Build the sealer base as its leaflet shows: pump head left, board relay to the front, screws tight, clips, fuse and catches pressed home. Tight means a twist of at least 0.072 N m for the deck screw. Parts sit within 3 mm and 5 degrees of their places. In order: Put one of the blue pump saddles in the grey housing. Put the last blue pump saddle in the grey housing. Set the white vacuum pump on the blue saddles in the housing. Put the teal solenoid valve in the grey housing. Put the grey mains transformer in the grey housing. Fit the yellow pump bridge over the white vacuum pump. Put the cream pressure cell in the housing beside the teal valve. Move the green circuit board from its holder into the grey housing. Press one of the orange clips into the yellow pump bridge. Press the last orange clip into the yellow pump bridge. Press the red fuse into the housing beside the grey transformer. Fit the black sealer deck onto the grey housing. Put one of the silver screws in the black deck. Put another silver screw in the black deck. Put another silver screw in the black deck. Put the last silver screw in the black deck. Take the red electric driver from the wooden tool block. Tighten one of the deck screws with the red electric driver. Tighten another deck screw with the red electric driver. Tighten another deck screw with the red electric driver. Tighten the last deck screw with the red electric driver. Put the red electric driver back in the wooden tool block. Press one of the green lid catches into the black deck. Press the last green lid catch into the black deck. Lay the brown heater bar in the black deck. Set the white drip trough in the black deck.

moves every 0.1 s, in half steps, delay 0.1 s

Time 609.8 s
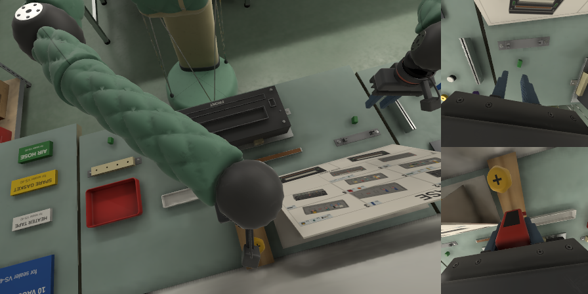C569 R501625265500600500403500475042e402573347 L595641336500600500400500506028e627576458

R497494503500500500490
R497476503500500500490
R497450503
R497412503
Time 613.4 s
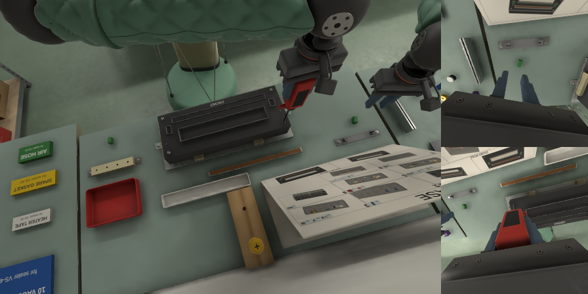C569 R532610328500600500403500475042e407561350 L595641336500600500400500506028e627576458

hold
hold
hold
R499512504
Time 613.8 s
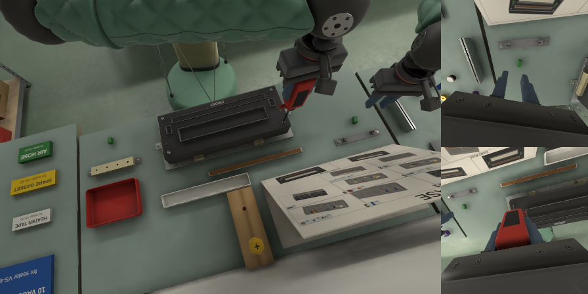C569 R532610328500600500403500475042e407561350 L595641336500600500400500506028e627576458

hold
hold
R499512502503500499500
hold
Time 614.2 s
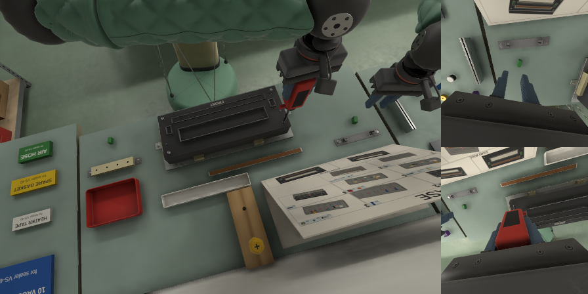C569 R532610328500600500403500475042e407561350 L595641336500600500400500506028e627576458

hold
hold
hold
hold
